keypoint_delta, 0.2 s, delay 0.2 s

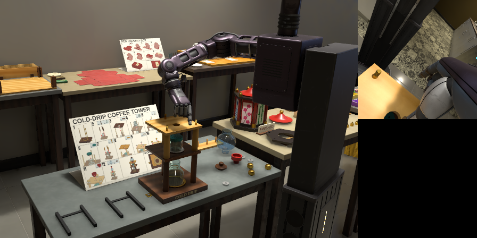R 29 461 1327, -1 100 3, 58 3 -81, 59, tips 13 -10 103, 13 87 105, 5 36 63, -8 34 55, -18 33 50. Base. Camera 777, 1 33 94, 100 -3 0

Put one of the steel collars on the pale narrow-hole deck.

R542484541528499491465500523t500520488i500480487m500500500r500500500l500500500
